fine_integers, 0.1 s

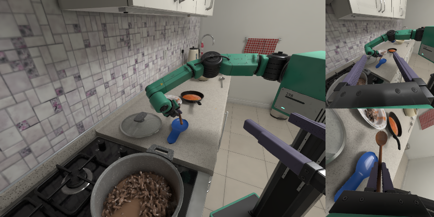R 395 -403 107, -63 -46 -63, -76 17 63, 10. L 471 91 390, -15 -99 -7, -99 15 0, 80. Camera 719 218 540, -30 -81 -50, -93 36 -1
39463,-40308,10706,16032,-15883,-1676,1020,47090,9133,38955,11418,-13336,10643,8000

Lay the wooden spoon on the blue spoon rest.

41631,-37819,10390,14246,-18526,-107,16,47103,9164,38946,11407,-13338,10653,8000
